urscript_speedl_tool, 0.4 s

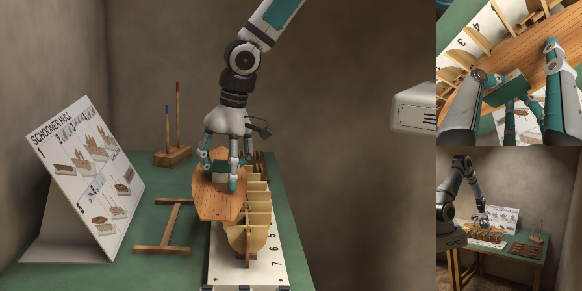R 4 368 1057, -19 98 0, -98 -19 3, 30, tips 0 -26 145, 92 -30 144, 11 18 145, -11 18 145, -89 -29 145. Base. Camera 517, 0 28 96, 100 -1 0

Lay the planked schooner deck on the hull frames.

speedl(in_tool([0.012, -0.122, -0.022, 0.05, 0.01, -0.03]), a=5)
rq_move(231)
set_thumb([0.000, 0.000, 0.000])
set_index([0.003, 0.000, -0.003])
set_middle([0.003, -0.001, 0.000])
set_ring([-0.003, 0.002, 0.000])
set_little([0.000, 0.000, 0.000])
set_base([0.000, 0.000, 0.000])
